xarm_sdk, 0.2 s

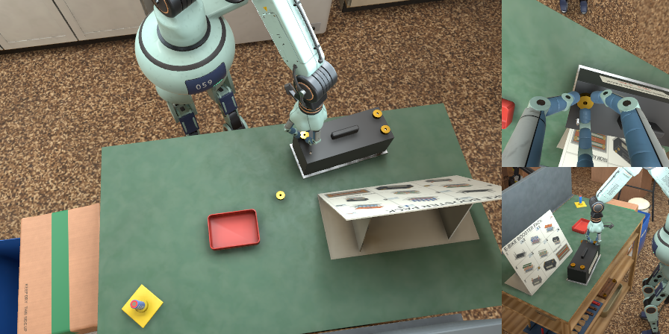R 469 127 122, 0 0 -100, 47 88 0, 20, tips 0 -18 146, 15 9 146, -15 8 147. Base. Camera 850 -241 1097, -35 18 -92, 51 86 -3
arm.set_servo_cartesian([469.4, 127.3, 122.0, 179.8, 0.0, 152.1])
arm.set_gripper_position(118)
arm.move_thumb(0.0, -18.1, 145.7)
arm.move_index(15.4, 8.9, 146.2)
arm.move_middle(-15.4, 8.5, 146.7)
base.move(0.0, 0.0, 0.0)

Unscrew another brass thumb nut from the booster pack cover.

arm.set_servo_cartesian([469.4, 127.3, 123.0, 179.8, 0.0, 181.6])
arm.set_gripper_position(30)
arm.move_thumb(0.0, -9.5, 141.7)
arm.move_index(2.1, 1.0, 139.1)
arm.move_middle(-1.2, 0.2, 139.2)
base.move(0.0, 0.2, 0.0)
